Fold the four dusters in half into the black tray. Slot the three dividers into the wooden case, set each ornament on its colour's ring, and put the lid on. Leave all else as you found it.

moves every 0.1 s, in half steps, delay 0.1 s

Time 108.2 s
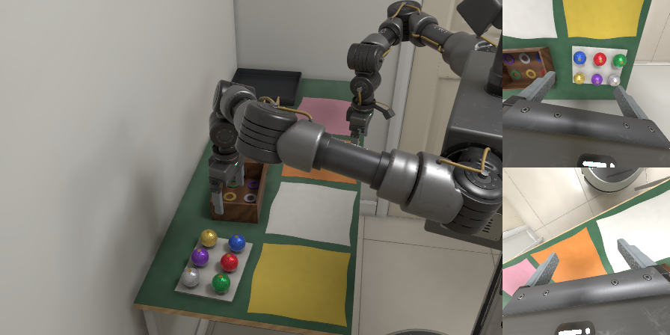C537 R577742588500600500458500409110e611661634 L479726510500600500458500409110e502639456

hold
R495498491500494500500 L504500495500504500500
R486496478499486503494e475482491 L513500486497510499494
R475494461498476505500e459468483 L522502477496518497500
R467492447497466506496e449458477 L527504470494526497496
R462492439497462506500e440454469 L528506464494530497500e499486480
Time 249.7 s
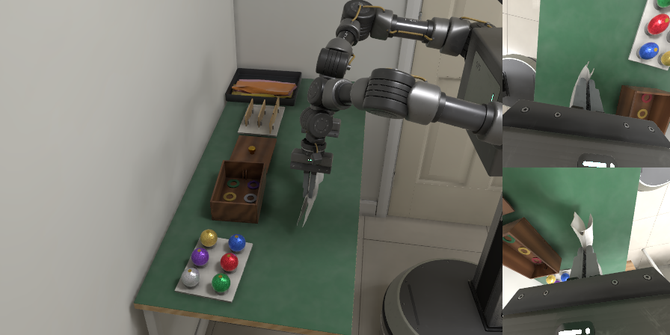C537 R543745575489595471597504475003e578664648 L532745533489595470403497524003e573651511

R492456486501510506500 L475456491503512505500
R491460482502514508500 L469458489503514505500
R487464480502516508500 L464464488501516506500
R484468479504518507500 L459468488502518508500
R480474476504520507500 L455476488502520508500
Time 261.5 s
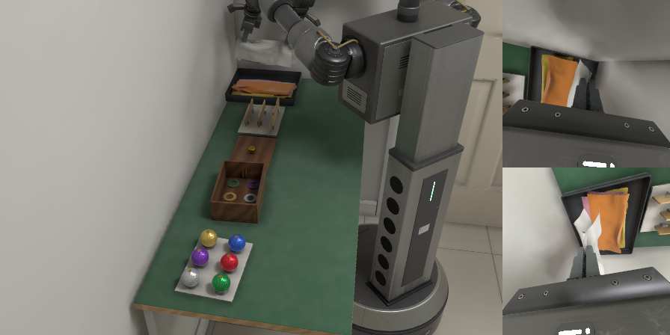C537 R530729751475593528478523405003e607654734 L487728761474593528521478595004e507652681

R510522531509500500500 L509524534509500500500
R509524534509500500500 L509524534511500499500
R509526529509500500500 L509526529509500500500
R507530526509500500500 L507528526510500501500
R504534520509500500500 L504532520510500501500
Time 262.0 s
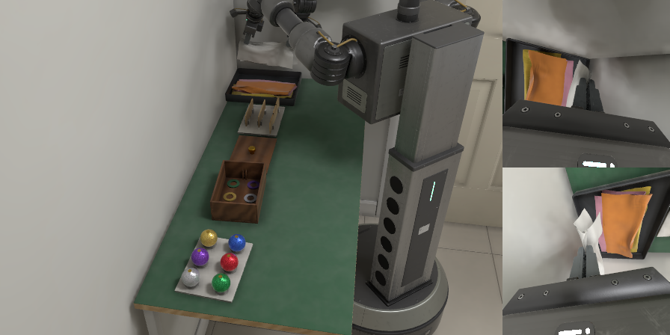C537 R532736760475590535479530407003e608658736 L489735769474590535521470593004e510660685

R504534516507500501500 L502534517509500500500
R502536512507498501500 L502536512507500501500
R505536513507498501500 L503536514507500501500
R505534518 L505534518
R506532520504500500500 L506532520504500500500
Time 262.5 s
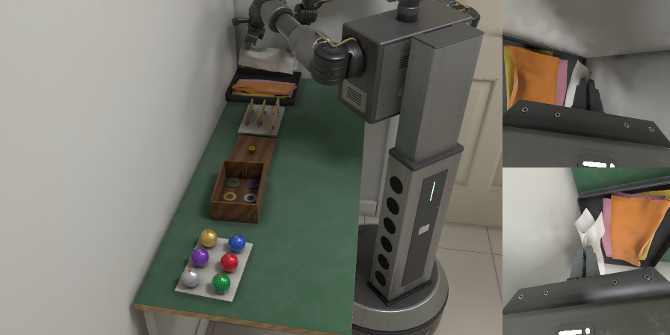C537 R533744763474588540479535409003e608663737 L489744773474588540521465591004e509665685

R505532518 L505532518504500500500
R503530510 L503532510
R498526492 L498526492
R494520476e489508492 L494520476498500501500
R492516464498500501500e488502491 L490514465
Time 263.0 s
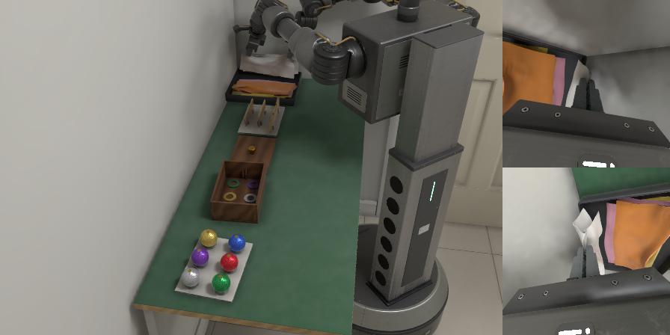C537 R533751765474587541479537409003e608669738 L490751775474587542521463591004e511672687

R492514459496500500500 L491514462496500500500
R493514461494500501500 L493514461496500500500
R493516463494500501500 L493516463494500501500
R493516465494500501500 L493516463494500501500
R492516464 L492518464494500501500
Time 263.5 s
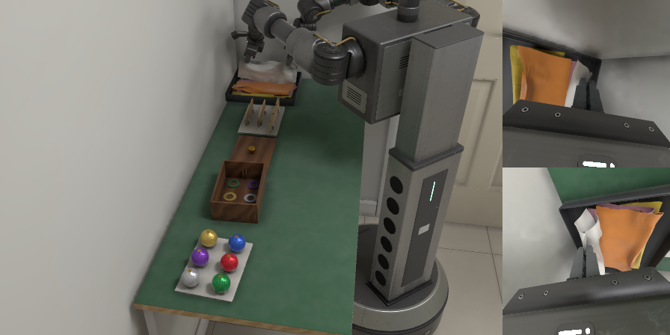C537 R531755756474589538479533408003e606670736 L488755766474588538521467592004e502670682

R492518464496500502500 L492520464e471512484
R492522464496500502500 L491522466496500500500e476510486
R492524468494500501500 L492524468494500501500e482510487
R493526470494500501500 L493526470494500501500
R494528472492500502500 L496528471494500501500
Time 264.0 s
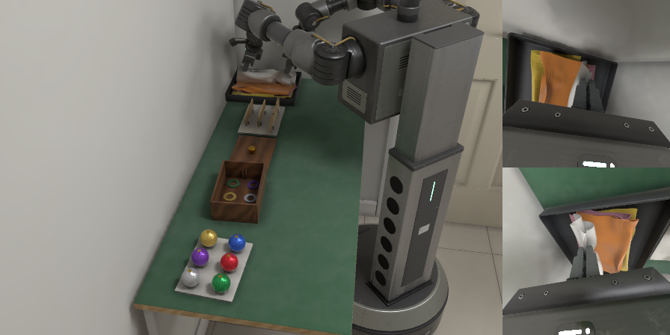C537 R529760747473590534479529407003e603674735 L486760757473590534521471593004e497671678

R496530471492500502500 L494528472494500501500
R494530472494500501500 L494530472492500502500
R495530473494500501500 L495532473492500502500
R496530475494500501500 L496532475495500503500
R497530477495500503500 L496530475495500503500
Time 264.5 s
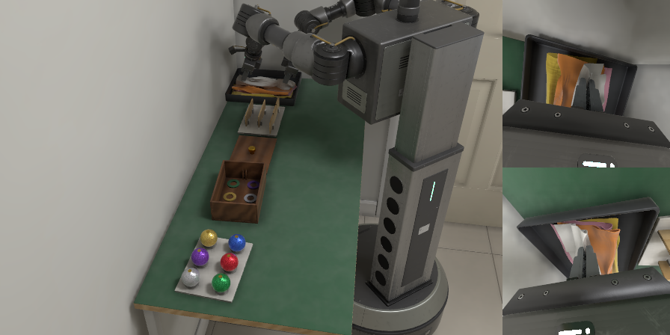C537 R528768740472591529479523405003e602680733 L484768750472591529521477595004e494675677

R496524480496500502500 L496524480
R497518486 L497518486497500499500
hold
R501504497
hold
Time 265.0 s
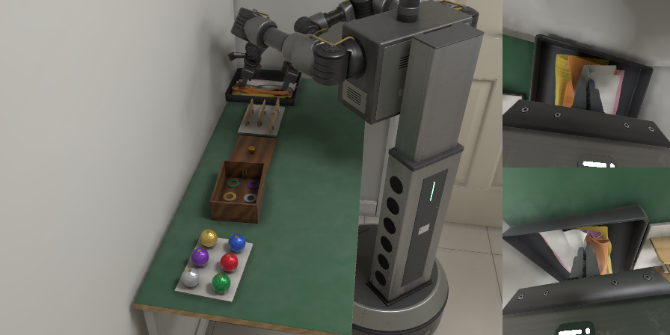C537 R527772737471592527478521405003e601684732 L484772747471592527521479595004e493678676

hold
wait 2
R500500500500500500510 L499500498500500500510
R500500500500500500509 L500500500500500500509
hold
hold
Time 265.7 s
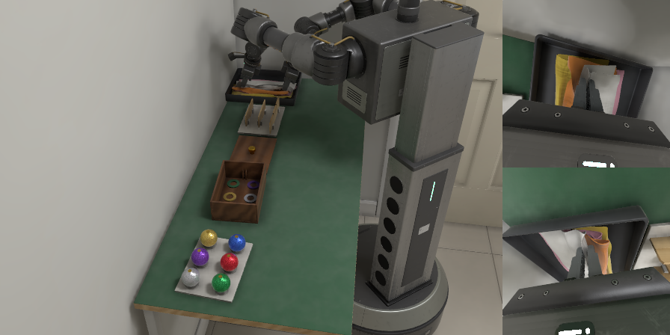C537 R527772737471592527478521405013e601684732 L483772747471592527521479595006e493678676

R500500500500500500509 L500500500500500500510
hold
hold
hold
hold
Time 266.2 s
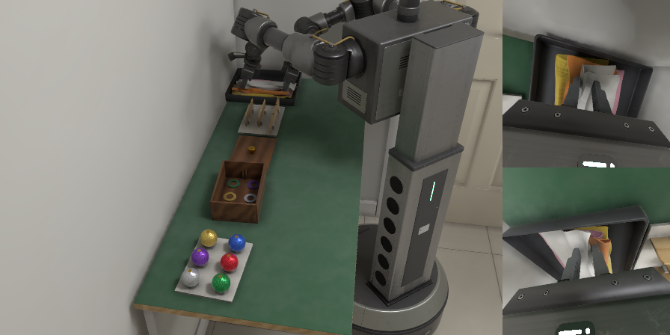C537 R527772737471592527478521405022e601684732 L483772747471592527521479595023e493678676

hold
R500486491 L500486491499500503500
R499472485497502499503 L499472485
R498456483494502497500e493464495 L498454483496502497500
R498446488493502495500 L498446488493502495500
R499440498491500496500 L499440498491500496500
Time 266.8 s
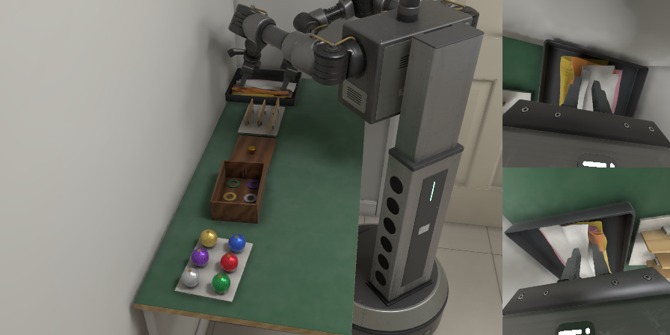C537 R526766734472593525478519404025e600681732 L483766744472592526522480596023e491674674

R503440510491500500500 L505444509490500499500
R508444523492500502500 L507444521491500500500
R509446529492500502500 L511444528492500502500
R508448532494500501500 L510446531492500502500
R508448532494500501500 L508448532492500502500
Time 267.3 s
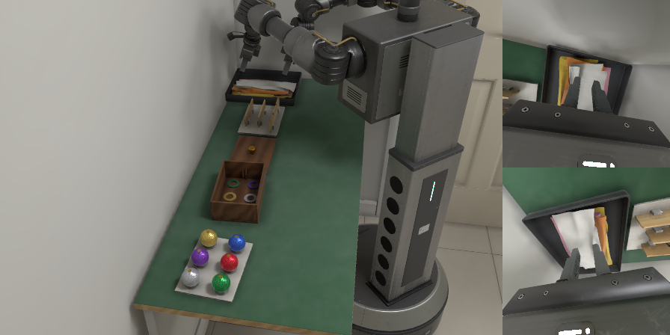C537 R528751739472594518478512403025e605670736 L485751749472594518522488597023e499665679

R508448532494500501500 L506450533492500502500
R509450534494500501500 L508452532495500503500
R508460527494500501500 L508460527496500502500
R505472518 L506470520496500502500
R503486510 L503484510
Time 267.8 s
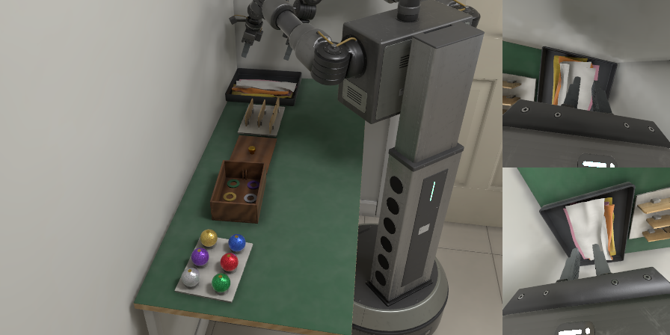C537 R529741746471595513478507403025e609665738 L486741755471595514522493597023e510663685

hold
hold
hold
B497500500
B488500500
R501498497 B476500499
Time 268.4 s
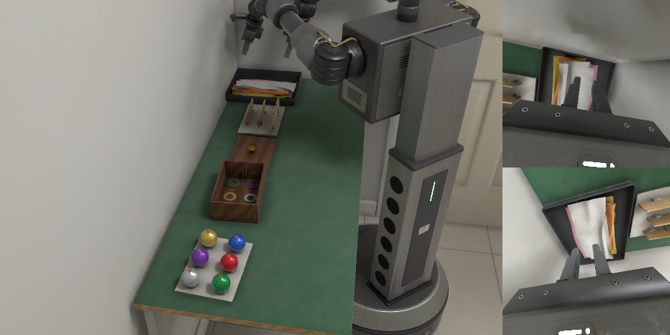C537 R530740746471595513478507403025e610664736 L487740756471595513522494597023e515663685

R502494492500500500500 B463500499
R504492491 B452500499
B443500499
B439500499
B436500499
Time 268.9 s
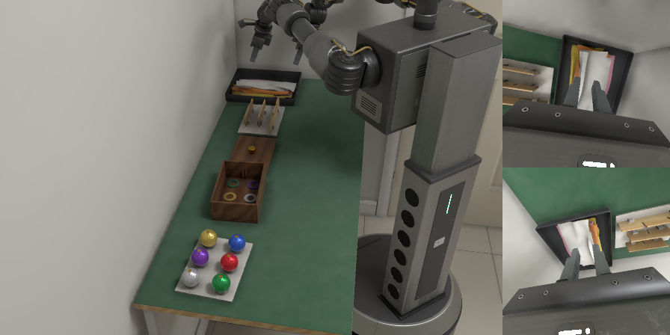C537 R540740728472595513478507403025e619664719 L497740738471595513522493597023e524663669

B438500499
B442500499
B449500500
B458500500
B471500500
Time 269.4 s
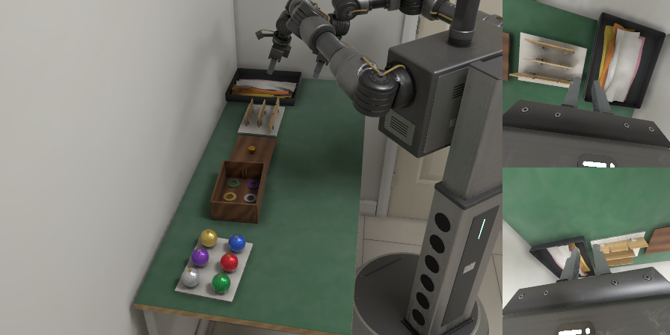C537 R556739699472595513477507403025e635664691 L513739709471595513523493597023e540663641

B484500500
B495500502
B497500509
B494500520
R499498494 L499496494 B490500532
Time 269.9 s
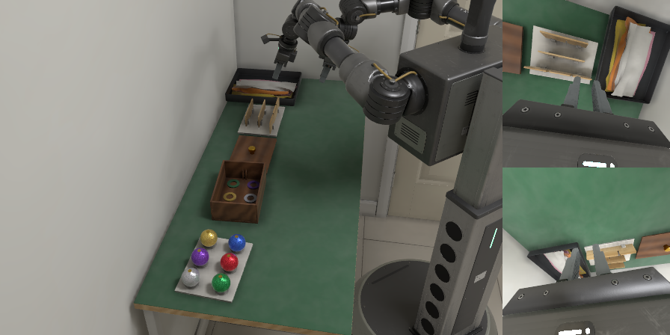C537 R559740692471595513478507403025e638664684 L515740702471595513522494597023e543663632

L499494489 B487500542
B483499551
R497500499 L497502499 B480499560
L499500498 B479499566
B477499570
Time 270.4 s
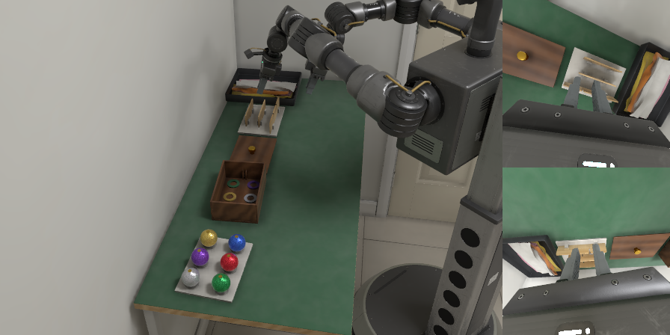C537 R542740668470595508495506400025e622664674 L498740671469595508505494600023e537663607

L501496497 B475498575
R501498497 L501498497 B474498578
B474498579
B474498578
B475498577
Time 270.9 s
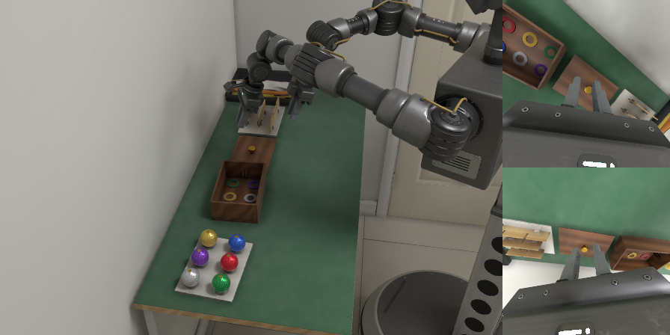C537 R525740623469595499523507403025e600664651 L482740613468595499477493597023e537663563

B476498574
B478498568
B480499561
B482499553
R500500504 L500498504 B485499545
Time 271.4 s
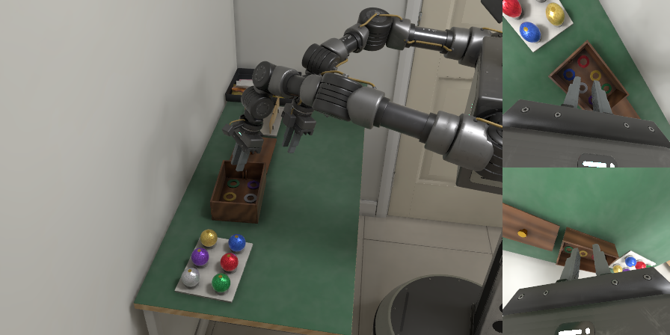C537 R521740578470595491548507413025e586664625 L482740557469595491452493587023e548663523

L500498504 B488499536
R500500504 B491499526
Re502494504 L500502504 B495499515
R501500506
hold
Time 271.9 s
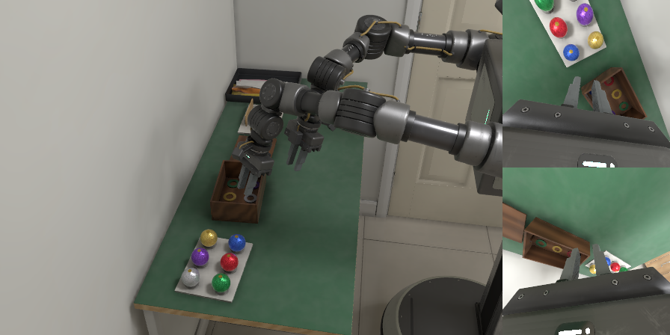C537 R523740558471595488558507419025e582664613 L487739532471595487442493581023e557663507

L499500503
hold
hold
hold
R500500500
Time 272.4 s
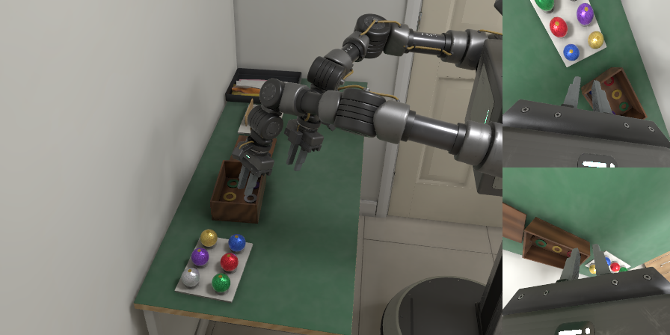C537 R523740559471595487558507419025e582663613 L487740533471595487442493581023e557663508

hold
hold
hold
B500500500
R502500499 L502500499 B501500500
R504500500 L504500500 B502500500
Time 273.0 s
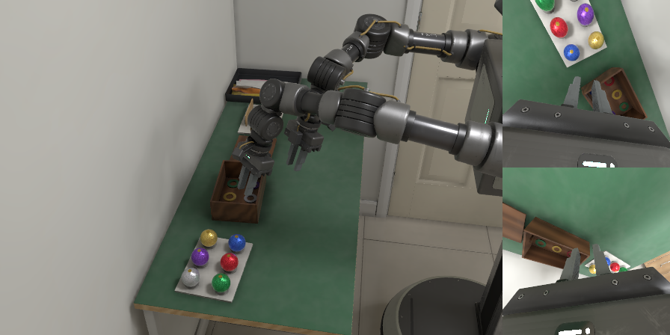C537 R523740559471595487558507419025e582663613 L487740533471595487442493581023e557663508

R506500499 L506500499 B503500500
R509500500 L510500497 B504500500
R512500498 L512500498 B505500501
R515500494 L515500494 B507500501
R517500493 L517500493 B508500501
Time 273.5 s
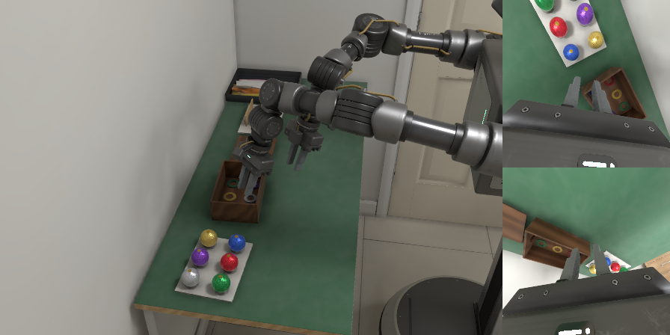C537 R523740559471595487558507419025e580663615 L487740533471595487442493581023e555661506

R518500495 L518500495 B508500501
R520500494 L520500496 B509500501
R522498495 L522498495 B511500501
R525498496 L524498494 B512500501
R525500496 L525500496 B512500501
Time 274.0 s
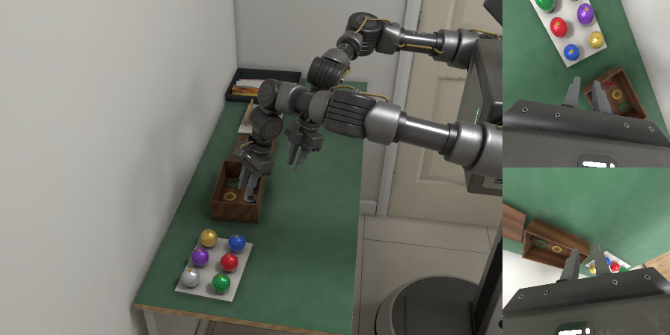C537 R523740559471595487558507419025e576663617 L487740533471595487442493581023e549659500

R527502495 L528502494 B512500501
R530500493 L530500493 B514500501
R532500492 L533498494 B515500500
R531500495 L531500495 B515500500
R534500495 L534502495 B515500501
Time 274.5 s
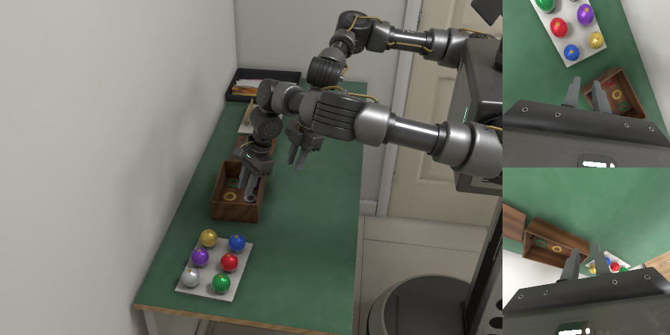C537 R523739559471595487558507419025e569663621 L487739533470595487442493581023e541656495

R536500492 L534500491 B516500501
R535500490 L535498490 B516500500
R536500492e502492504 L536498492 B517500500
R536500494 L537500493 B517500500
R537500493 L537502493 B517500500
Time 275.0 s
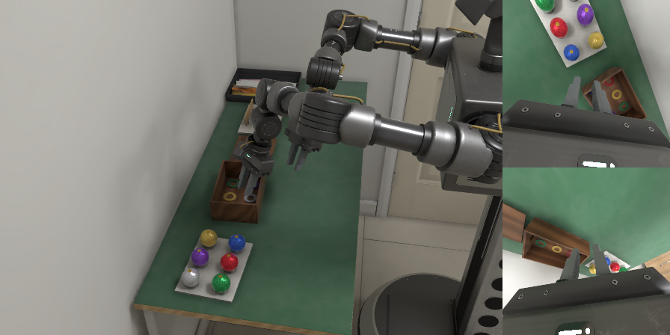C537 R523740559471595487558507419025e561663624 L487739533470595487442493581023e533654491

R536500492 L536500492 B517500500
R538500491 L538500491 B517500500
R538500491 L538500491 B517500501
R538500491 L536500492 B517500500
R536500492 L535498493 B517500500
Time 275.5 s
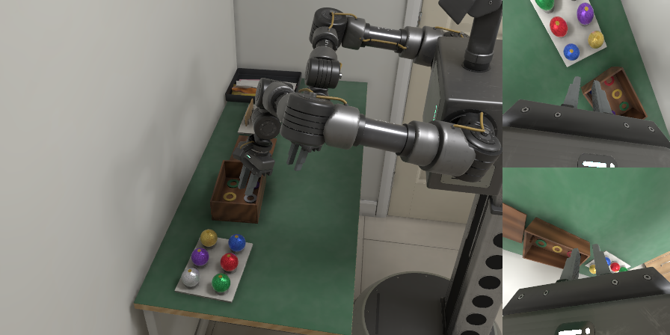C537 R523740559471595487558507419025e552662626 L488740533471595487442493581023e524653488

R535500493 L535500493e503488489 B517500500
R535500493 L536500492 B516500500
R534500491 L535500493 B515500500
R534498491 L535500493 B515500500
R532498492 L533500494 B515500500
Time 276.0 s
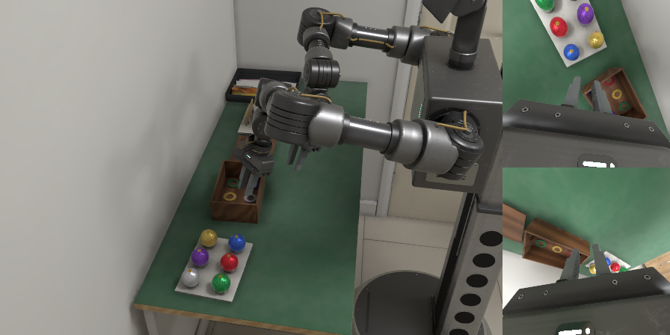C537 R523740559471595487558507419025e543661626 L487740533471595487442493581023e516651487

R530500493 L530500493 B514500500
R528502494 L527500495 B513500500
R527500495 L527498495 B512500499
R525498496 L527498495 B511500499
R525500496 L525498496 B511500499
